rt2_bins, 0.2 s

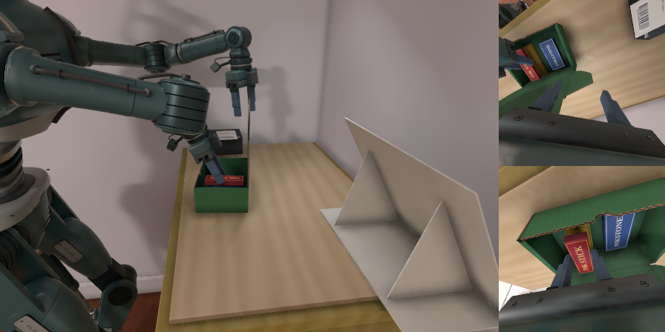R 457 36 869, 41 -13 -90, 27 96 -1, 34. L 568 189 1016, 7 -6 -100, 73 68 1, 73. Base. Camera 321 -760 1237, 24 89 -39, 96 -27 0

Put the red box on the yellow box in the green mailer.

0 130 127 106 128 128 129 180 128 128 128 128 128 128 86 128 128 128
